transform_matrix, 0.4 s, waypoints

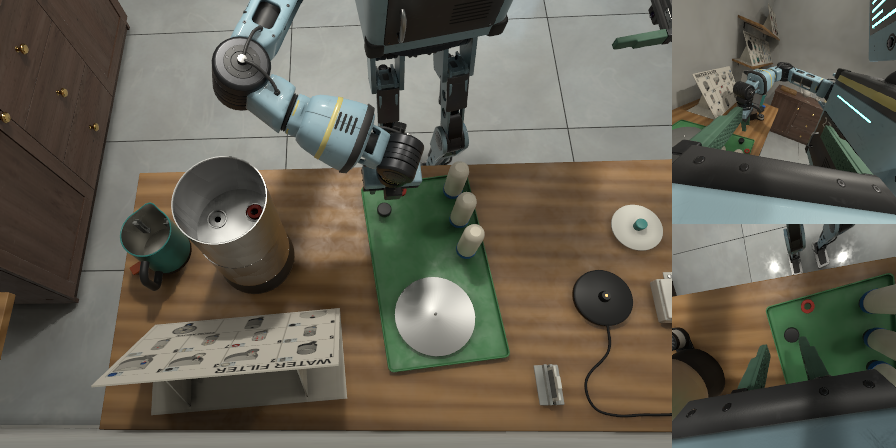R 408 -205 137, -20 -7 -98, 8 99 -8, 41. L 324 181 470, -7 -99 -9, -99 6 13, 110. Base. Camera 869 -331 1148, -37 1 -93, 18 98 -6
right matrix: -0.975 0.083 -0.204 0.408 0.099 0.993 -0.066 -0.205 0.197 -0.085 -0.977 0.137; gripper: 0.041
left matrix: 0.119 -0.990 -0.071 0.324 -0.099 0.059 -0.993 0.181 0.988 0.125 -0.091 0.470; gripper: 0.110
base: 0.000 0.000 0.000

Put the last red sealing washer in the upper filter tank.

right matrix: -0.936 0.031 -0.351 0.376 0.028 1.000 0.014 -0.156 0.352 0.003 -0.936 0.047
left matrix: 0.118 -0.990 -0.071 0.324 -0.098 0.059 -0.993 0.181 0.988 0.124 -0.090 0.470
